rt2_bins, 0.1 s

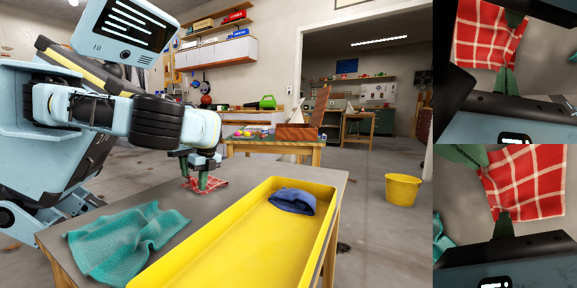R 458 -113 20, -13 6 -99, 84 54 -8, 0. L 397 -38 48, 8 -10 -99, -81 -58 -1, 2. Base. Camera 449 -815 302, 9 98 -18, 100 -9 -2

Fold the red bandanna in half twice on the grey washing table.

0 127 128 130 129 127 128 239 128 128 128 128 128 128 255 128 128 128
